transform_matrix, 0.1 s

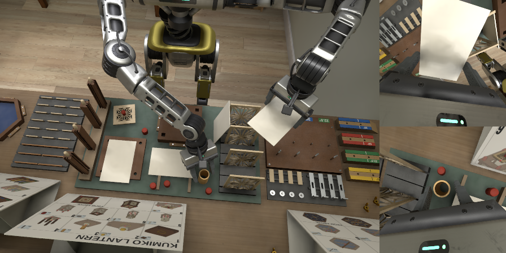R 569 129 889, 41 24 -88, 49 -87 -1, 54. L 400 354 1058, 0 0 -100, -67 -74 0, 103. Base. Camera 822 78 1746, -45 -1 -89, -8 100 3
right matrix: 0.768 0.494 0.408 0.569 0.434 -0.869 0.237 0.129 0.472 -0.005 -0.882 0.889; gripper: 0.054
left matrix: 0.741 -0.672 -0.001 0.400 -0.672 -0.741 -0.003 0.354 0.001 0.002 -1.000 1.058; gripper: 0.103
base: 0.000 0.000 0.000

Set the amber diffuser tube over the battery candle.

right matrix: 0.768 0.494 0.407 0.568 0.433 -0.869 0.237 0.129 0.471 -0.006 -0.882 0.889; gripper: 0.000
left gripper: 0.092
